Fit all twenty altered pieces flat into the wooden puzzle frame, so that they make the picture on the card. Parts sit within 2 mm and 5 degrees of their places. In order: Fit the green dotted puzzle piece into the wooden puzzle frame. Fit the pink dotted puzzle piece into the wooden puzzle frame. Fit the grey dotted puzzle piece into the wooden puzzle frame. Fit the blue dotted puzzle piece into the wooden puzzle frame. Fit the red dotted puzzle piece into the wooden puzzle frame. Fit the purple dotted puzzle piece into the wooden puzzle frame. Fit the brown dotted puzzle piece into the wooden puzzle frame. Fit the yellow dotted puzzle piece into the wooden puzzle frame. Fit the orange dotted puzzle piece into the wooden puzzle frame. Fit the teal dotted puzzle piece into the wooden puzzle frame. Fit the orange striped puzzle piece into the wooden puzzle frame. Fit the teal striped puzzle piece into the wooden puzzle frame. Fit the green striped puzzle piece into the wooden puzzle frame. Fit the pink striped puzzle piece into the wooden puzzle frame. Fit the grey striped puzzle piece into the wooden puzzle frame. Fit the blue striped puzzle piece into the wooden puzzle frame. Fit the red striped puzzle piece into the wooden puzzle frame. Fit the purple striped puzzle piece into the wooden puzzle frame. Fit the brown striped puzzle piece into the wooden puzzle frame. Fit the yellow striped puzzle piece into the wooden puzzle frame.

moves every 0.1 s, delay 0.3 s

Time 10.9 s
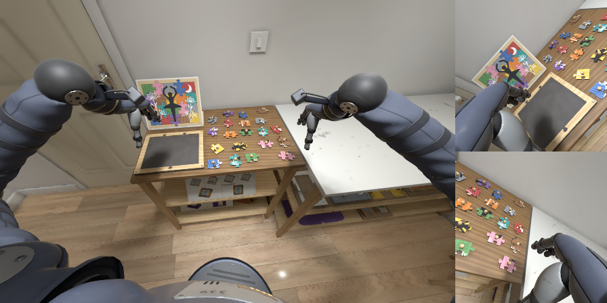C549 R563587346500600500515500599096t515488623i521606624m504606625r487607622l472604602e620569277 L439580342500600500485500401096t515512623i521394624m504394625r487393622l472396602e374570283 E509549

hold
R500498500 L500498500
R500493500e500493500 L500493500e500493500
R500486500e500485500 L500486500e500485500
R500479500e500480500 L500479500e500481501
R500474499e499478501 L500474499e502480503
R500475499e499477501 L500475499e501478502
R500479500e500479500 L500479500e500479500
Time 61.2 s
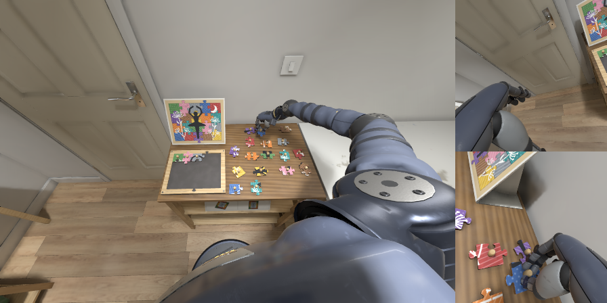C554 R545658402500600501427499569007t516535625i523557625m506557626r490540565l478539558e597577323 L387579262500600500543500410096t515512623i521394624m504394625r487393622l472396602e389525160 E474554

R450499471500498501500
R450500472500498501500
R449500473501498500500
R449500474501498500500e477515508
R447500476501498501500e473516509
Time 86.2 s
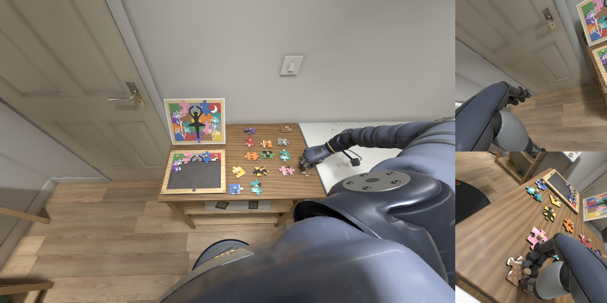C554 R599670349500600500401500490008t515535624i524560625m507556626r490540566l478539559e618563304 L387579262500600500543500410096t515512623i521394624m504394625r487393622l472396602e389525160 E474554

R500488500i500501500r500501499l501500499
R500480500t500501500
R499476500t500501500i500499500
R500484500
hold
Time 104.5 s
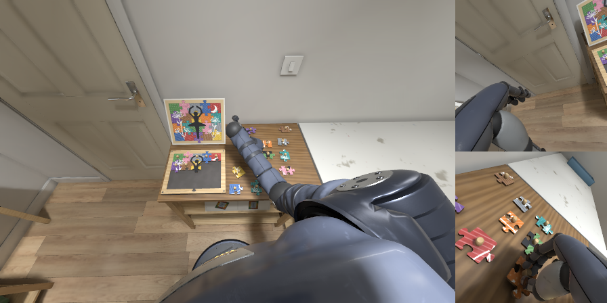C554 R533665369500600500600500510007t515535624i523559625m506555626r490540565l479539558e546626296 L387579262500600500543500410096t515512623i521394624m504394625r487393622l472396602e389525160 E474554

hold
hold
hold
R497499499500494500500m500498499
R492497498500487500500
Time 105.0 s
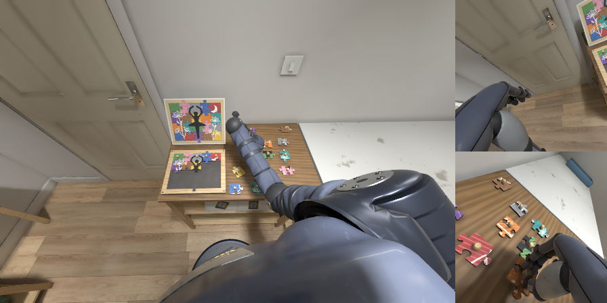C554 R533660369500600500600500510007t515535624i524558626m506555626r490540564l479539558e543626295 L387579262500600500543500410096t515512623i521394624m504394625r487393622l472396602e389525160 E474554

R485495496500476501500
R479494494500467501500
R476495493500462501500
R474496493500460501500e528502490
R474498494501460501500e530500493
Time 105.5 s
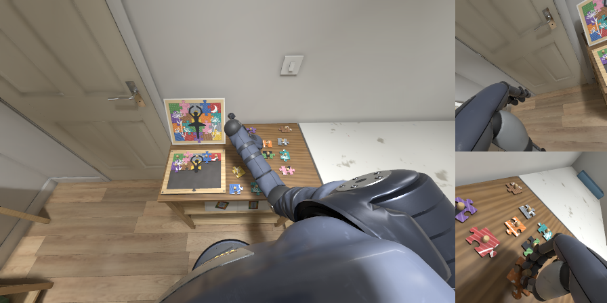C554 R529659368500600500596500530007t515535624i524558626m506555625r490540564l479539558e546628292 L387579262500600500543500410096t515512623i521394624m504394625r487393622l472396602e389525160 E474554

R475499494501460502500e530498495
R475499494500459502500
R475499493500459501500
R474500493501460501500
R474500494501460502500
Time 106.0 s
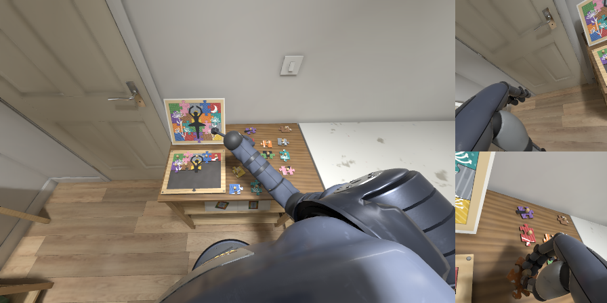C554 R515658364499600500551501586007t515535624i524558626m506555625r490540564l479539558e560629288 L387579262500600500543500410096t515512623i521394624m504394625r487393622l472396602e389525160 E474554

R475499494501460502500
R475499495501460502500e524484520
R475500495501460502500
R475500495501460502500
R474499495501460503500
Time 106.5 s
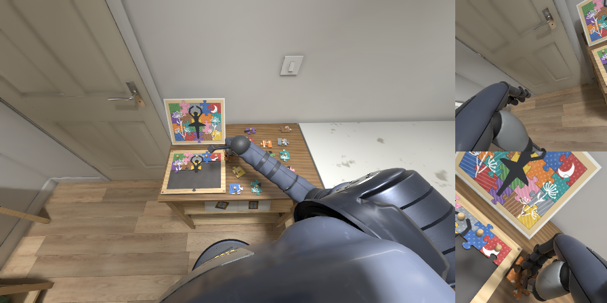C554 R501657361498600499477500597007t515535624i524558626m506555625r490540564l479539558e573624291 L387579262500600500543500410096t515512623i521394624m504394625r487393622l472396602e389525160 E474554

R474500495500460502500
R475501495501460502500
R475502495501460502500
R475503495501461502500
R476504496501463502500
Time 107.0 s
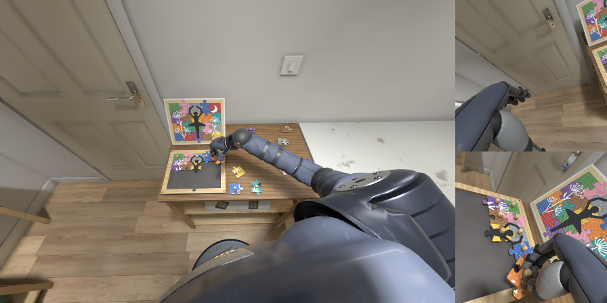C554 R487658357497600499416498555007t515535624i524558626m506555625r490540564l479539558e578615305 L387579262500600500543500410096t515512623i521394624m504394625r487393622l472396602e389525160 E474554

R482506497501472502500
R488507498501482502500
R495510499500491501500
R499511500500497500500
R501510500
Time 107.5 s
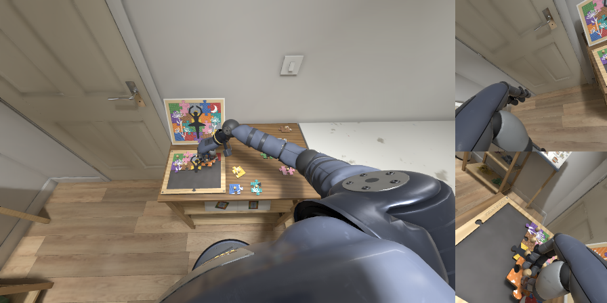C554 R475660354495600499401495491007t515535624i524558626m506555625r490540564l479539558e567609317 L387579262500600500543500410096t515512623i521394624m504394625r487393622l472396602e389525159 E474554

R500507500
hold
hold
hold
R500501500499500500500
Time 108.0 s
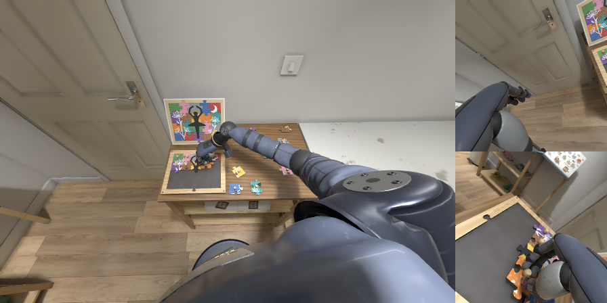C554 R473665354494600498402494482007t515535624i524558626m506555625r490540564l479539558e563610317 L387579262500600500543500410096t515512623i521394624m504394625r487393622l472396602e389525160 E474554

R500502500498500500500
R499503500498500500500
R499504500
R500505500
hold
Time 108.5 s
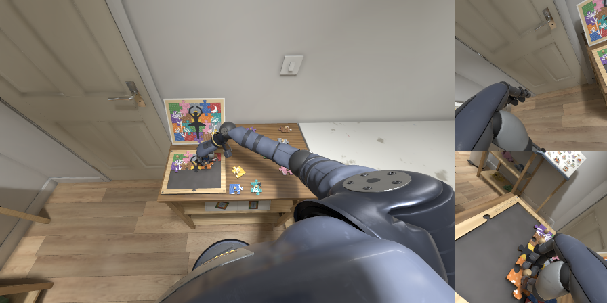C554 R473666354494600497402494483007t515535624i524558626m506555625r490540564l479539558e563610317 L387579262500600500543500410096t515512623i521394624m504394625r487393622l472396602e389525160 E474554

R500502500
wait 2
R500500500m500499500
R500499500t500501500
Rt500499500i500501500m500501500
Rt500498500i500503500m500502500
Rt500496500i500504500m500504500
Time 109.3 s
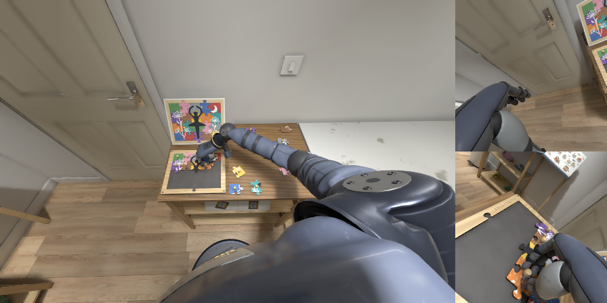C554 R473668354494600496402494483007t515535624i524558626m506555625r490540564l479539558e562611317 L387579262500600500543500410096t515512623i521394624m504394625r487393622l472396602e389525160 E474554

R500498500t500495500i500505500m500506500
R500490500i500505500m500508500r500500501l500500501
R502482500i500503500
R509483501500504499500r500500501
R519488502499510499500r500500501
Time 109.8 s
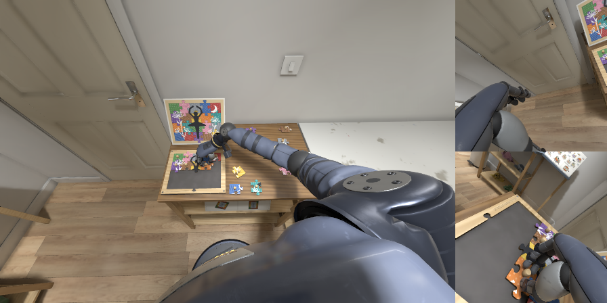C554 R473667354494600496402494483015t515531624i524562626m506559625r490540564l479539558e562611317 L387579262500600500543500410096t515512623i521394624m504394625r487393622l472396602e389525160 E474554

R533490505499519499500
R546489508499526499500
R554491508499529499500
R555494508499530498500
R555497508499530498500e544488475
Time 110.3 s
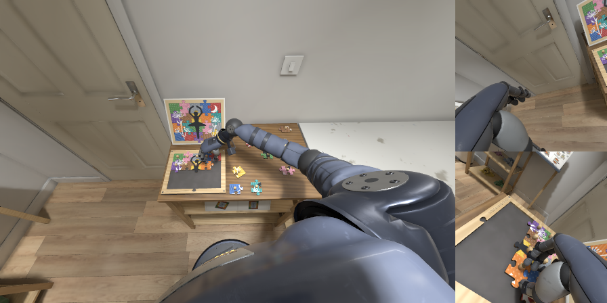C554 R481660355495600496400495498022t515529624i524565626m506565625r490540566l479539559e573608316 L387579262500600500543500410096t515512623i521394624m504394625r487393622l472396602e389525160 E474554

R554499508499531498500
R555501508500531498500
R555501509500530498500
R555501509499531498500
R555501509499531498500
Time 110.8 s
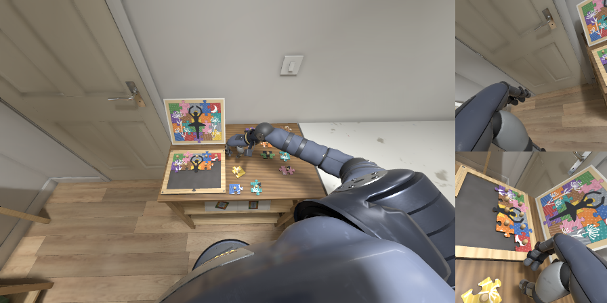C554 R511657360496600497415498552022t515529624i524565626m506565625r490540566l479539559e598602303 L387579262500600500543500410096t515512623i521394624m504394625r487393622l472396602e389525160 E474554

R555502508500531498500e516495474
R555503508500531498500e512500473
R556505508500531499500
R556507509500531498500
R554511508500531498500
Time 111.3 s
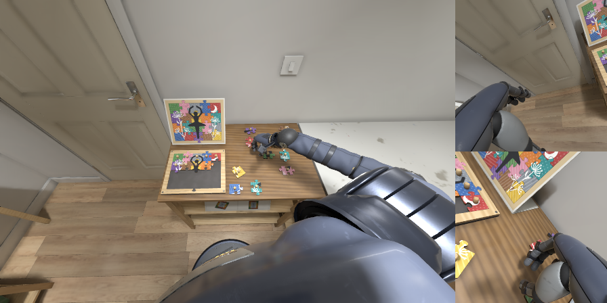C554 R541657364498600499457500590022t515529624i524565626m506565625r490540566l479539559e612596290 L387579262500600500543500410096t515512623i521394624m504394625r487393622l472396602e389525160 E474554

R551513507500529499500
R539513505499522499500
R525511503499514499500
R512507502500507499500
hold
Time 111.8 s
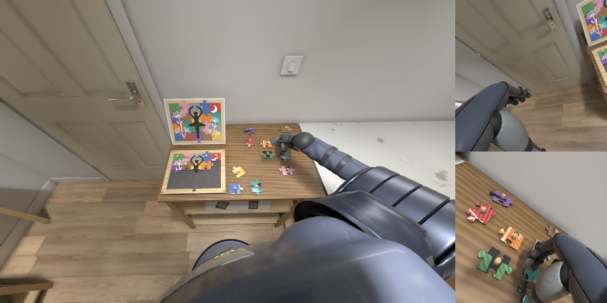C554 R570661369498600501512500599022t515529624i524565626m506565625r490540566l479539559e613600278 L387579262500600500543500410096t515512623i521394624m504394625r487393622l472396602e389525160 E474554

hold
hold
R500507499
R501514500t500504500i500495500m500496500
R501515500t500505500m500495500
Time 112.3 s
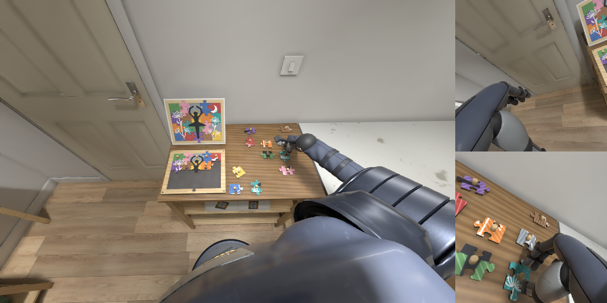C554 R577664370499600500525500597022t515529624i524565626m506565625r490540566l479539559e611602276 L387579262500600500543500410096t515512623i521394624m504394625r487393622l472396602e389525160 E474554

R500512500i500494500m500495500
Rt500504500i500494500m500495500
R500502500t500504500i500494500m500495500
R500500500t500504500i500494500m500495500
Rt500501499i500498499m500499499
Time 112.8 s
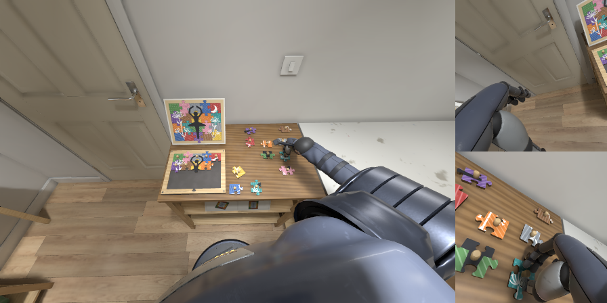C554 R577669370500600500525500597013t515533624i524560626m506560626r490540566l479539559e609605276 L387579262500600500543500410096t515512623i521394624m504394625r487393622l472396602e389525160 E474554

Rt500501499r500500499
R500499500l500500499
R500494500
R500487500
R500480500e508489503
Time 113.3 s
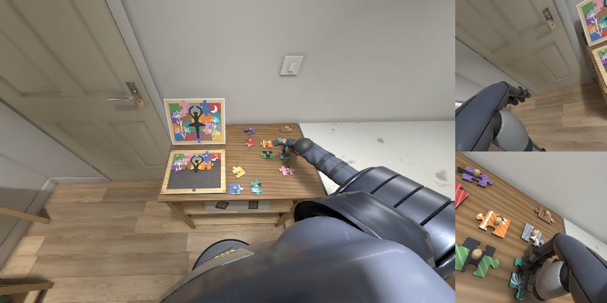C554 R577670370500600500525500597007t515534624i524556625m506557625r490540566l479539559e609605276 L387579262500600500543500410096t515512623i521394624m504394625r487393622l472396602e389525160 E474554

R500477499e509487504
R500484500
hold
hold
hold
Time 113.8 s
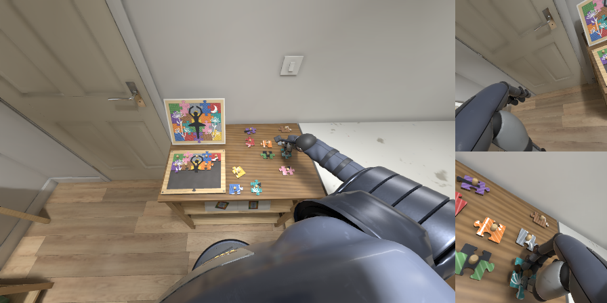C554 R577662370500600500525500597007t515534624i524556625m506557625r490540565l479539558e612601277 L387579262500600500543500410096t515512623i521394624m504394625r487393622l472396602e389525160 E474554

R492498499
R481495497
R466494494
R454494492499499500500
R447495491
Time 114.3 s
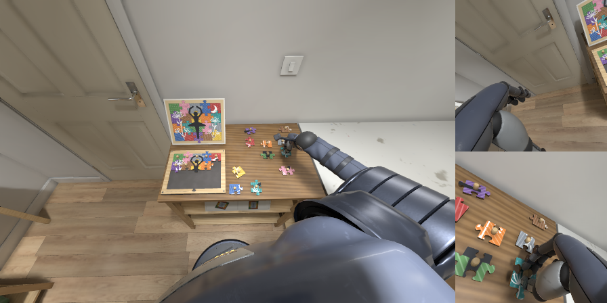C554 R574660369500600500525500597007t515534624i524556625m506557625r490540565l479539558e612601277 L387579262500600500543500410096t515512623i521394624m504394625r487393622l472396602e389525160 E474554

R445496490
R444498490499499500500r500500499e468523514
R444500490e466522515
R445500491
R445500491500499500500
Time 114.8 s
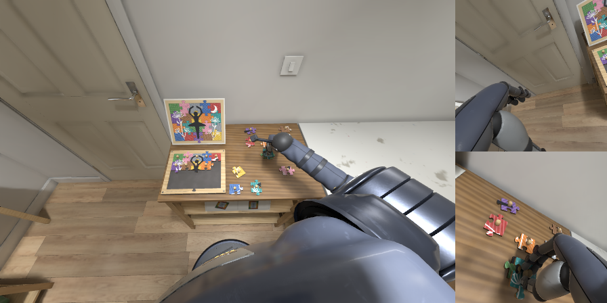C554 R548658365500600499524501597007t515534624i524556625m506557625r490540565l479539558e601611282 L387579262500600500543500410096t515512623i521394624m504394625r487393622l472396602e389525160 E474554

R444500490499498500500
R445500490
R445501490
R445502490500499500500e455509509
R446504490e457506509
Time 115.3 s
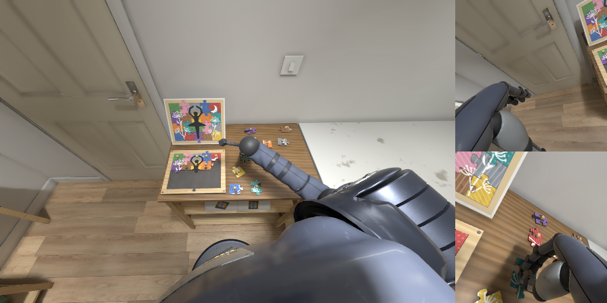C554 R518657359500600498521502598007t515534624i524556625m506557625r491540564l479539558e580622289 L387579262500600500543500410096t515512623i521394624m504394625r487393622l472396602e389525160 E474554

R450506491499499500500
R462508493
R476509496
R489511498
R497512499
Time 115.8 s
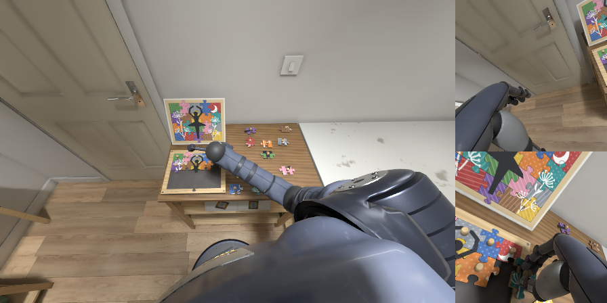C554 R490660354500600497520503598007t515534624i524556625m506557625r491540564l479539558e556627293 L387579262500600500543500410096t515512623i521394624m504394625r487393622l472396602e389525160 E474554

R501510500
R501507500
hold
hold
hold
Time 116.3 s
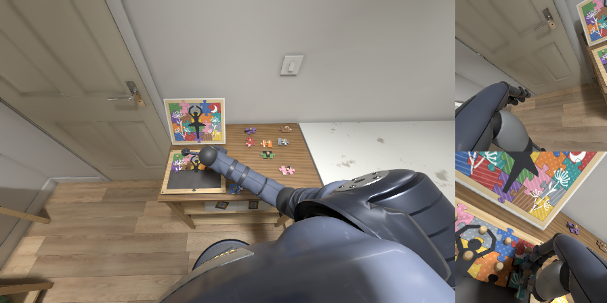C554 R485665354500600497520503598007t515534624i524556625m506557625r491540564l479539558e550628292 L387579262500600500543500410096t515512623i521394624m504394625r487393622l472396602e389525160 E474554

R500501500501500499500
R500502499
R499503499
R500504500
R500504500
R500503500
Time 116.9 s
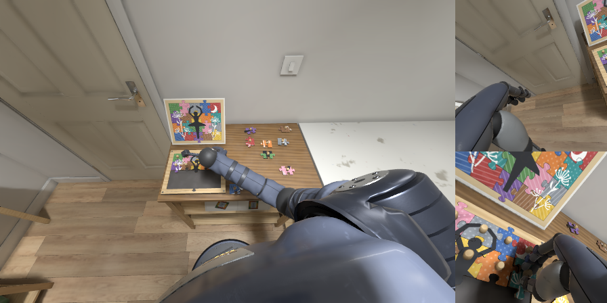C554 R485666354501600498520502598007t515534624i524556625m506557625r491540564l479539558e551628292 L387579262500600500543500410096t515512623i521394624m504394625r487393622l472396602e389525160 E474554

R500502500
hold
hold
R500499500
Rt500501500
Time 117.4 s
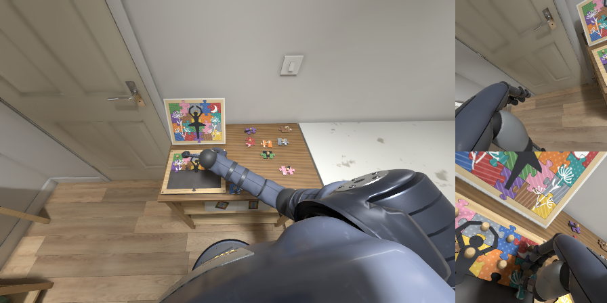C554 R485668354501600498520502598007t515534624i524556625m506557625r491540564l479539558e550628291 L387579262500600500543500410096t515512623i521394624m504394625r487393622l472396602e389525160 E474554

R500499501t500499500i500501500m500501500
Rt500498500i500502500m500503500
Rt500496500i500504500m500504500
R500498500t500495500i500505500m500505500
R500490499i500507500m500505500r500500501l500500501
R501482500t500498500m500504500
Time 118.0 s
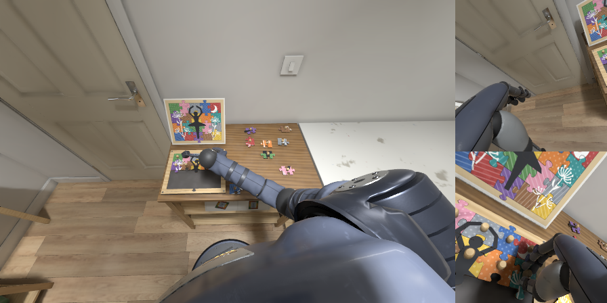C554 R485667354501600498520502598010t515533624i524557625m506559625r491540564l479539558e550628291 L387579262500600500543500410096t515512623i521394624m504394625r487393622l472396602e389525160 E474554

R508482504500503500500r500500501
R516487508500506499500r500500501
R530489515500511499500e512496506
R542489521501515500500e517495507
R548492524501517500500
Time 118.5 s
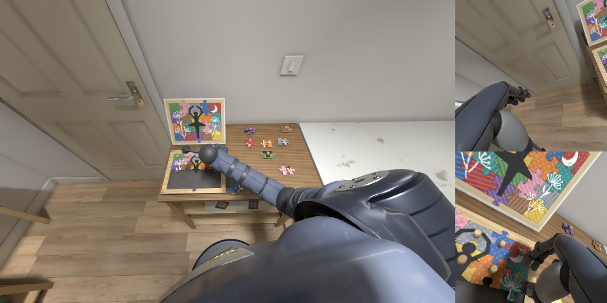C554 R487661355501600498523502597021t515528624i524565625m506565625r491540565l479539559e551628292 L387579262500600500543500410096t515512623i521394624m504394625r487393622l472396602e389525160 E474554

R549496525500518500500
R549498525500519500500
R549500525501519500500
R550501525501519499500e513494508
R550501525501518500500
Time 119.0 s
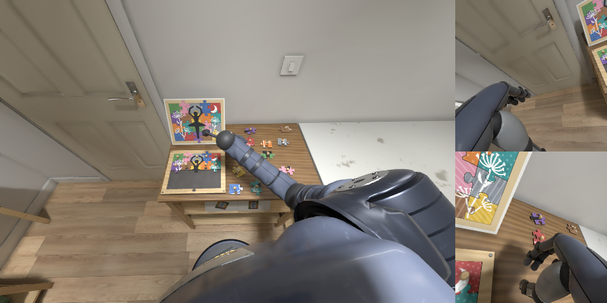C554 R511657367501600498550501586022t515528624i524565625m506565625r491540566l479539559e558626295 L387579262500600500543500410096t515512623i521394624m504394625r487393622l472396602e389525160 E474554

R549502526501518500500
R549504525500519500500
R548508524501518500500
R545512523501517500500
R534512517500513499500
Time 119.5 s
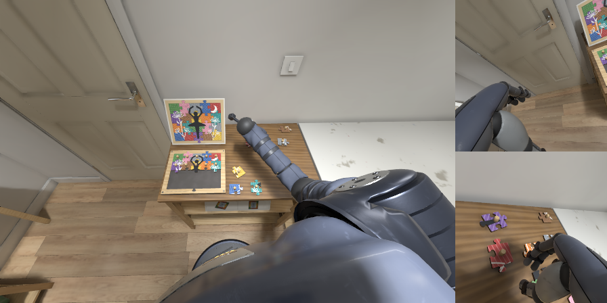C554 R537658380500600499577501564022t515528624i524565625m506565625r491540566l479539559e564623298 L387579262500600500543500410096t515512623i521394624m504394625r487393622l472396602e389525160 E474554

R522510511500508499500e502495508
R510506505501504500500e503497504
hold
hold
hold
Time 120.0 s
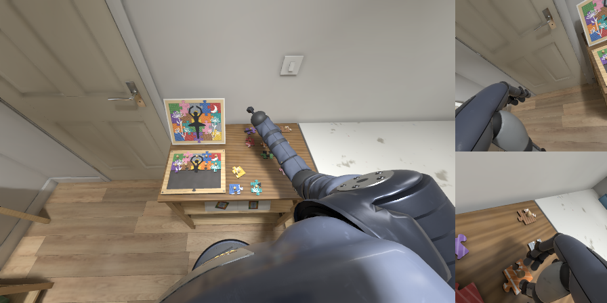C554 R556664389500600499590501543022t515528624i524565625m506565625r491540566l479539559e565620304 L387579262500600500543500410096t515512623i521394624m504394625r487393622l472396602e389525159 E474554

R500507500
R500514500t500504500i500496500m500496500
R500515500t500505500i500495500
R500511500i500495500m500496500
Rt500504500i500495500m500495500
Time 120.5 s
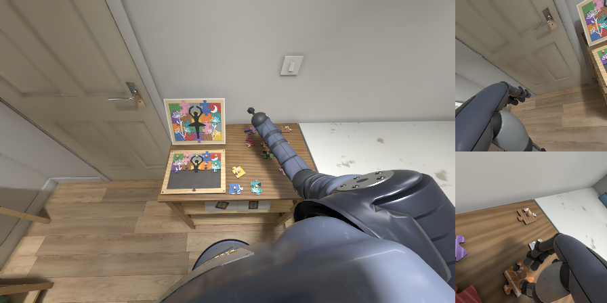C554 R556666390499600500590501543022t515528624i524565625m506565625r491540566l479539559e566620304 L387579262500600500543500410096t515512623i521394624m504394625r487393622l472396602e389525160 E474554

Rt500504500i500495500
R500500500t500504500i500495500m500495500
Rt499500500i499495500m500498500
Rt500501500i499499500m500499500
R500499500r500500499
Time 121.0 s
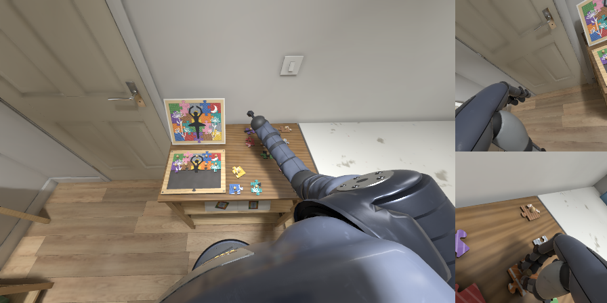C554 R556669390499600500590500543008t515535624i524557626m506558625r491540566l479539559e565620303 L387579262500600500543500410096t515512623i521394624m504394625r487393622l472396602e389525160 E474554

R500495500l500500499
R500488500t500502499m500500499
R500480500
R501477499
R501484500
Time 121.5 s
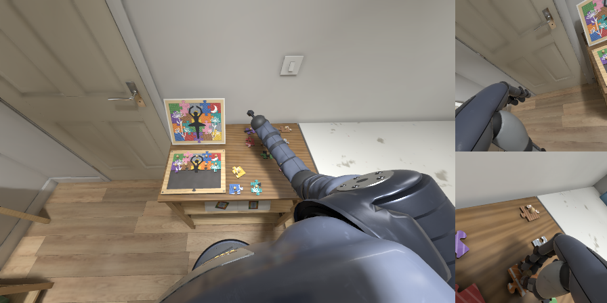C554 R556668390499600500590500543007t515534625i524556626m506557626r491540565l479539559e565620303 L387579262500600500543500410096t515512623i521394624m504394625r487393622l472396602e389525160 E474554

R500494500
hold
hold
R492499497500494500500
R482497493500486499500
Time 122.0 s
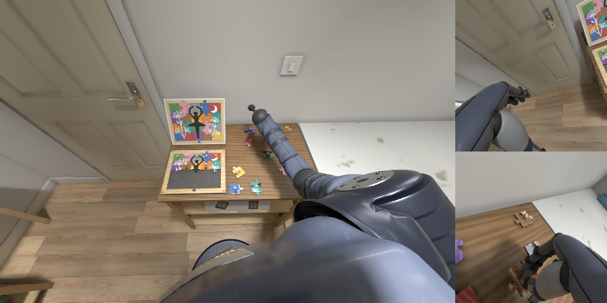C554 R556660389499600500590500543007t515535624i524556626m506558625r491540565l478539558e566620304 L387579262500600500543500410096t515512623i521394624m504394625r487393622l472396602e389525160 E474554

R469496487500476499500
R457494482499467500500e515504486
R450495479499462500500e517502487
R449496478499460501500e515500490
R448498478499459501500e513499493
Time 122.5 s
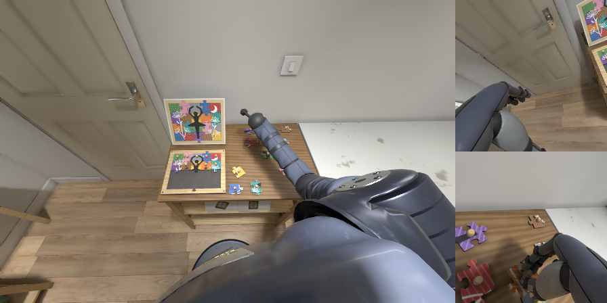C554 R546659386500600500575500566007t515535624i524556626m506558625r491540565l478539558e568621301 L387579262500600500543500410096t515512623i521394624m504394625r487393622l472396602e389525160 E474554

R448499479499459501500e511497498
R448499479499460501500e508496503
R448499479499460501500e505494507
R448499479499459501500
R448499479499459502500
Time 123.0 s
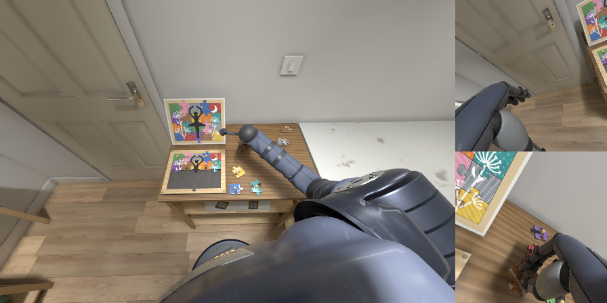C554 R518658374501600499510501599007t515535624i524556626m506558625r491540565l478539558e575621297 L387579262500600500543500410096t515512623i521394624m504394625r487393622l472396602e389525160 E474554

R448500479498460502500
R448500480498460502500
R447499480499459502500
R448499480499459502500
R448499479499460502500
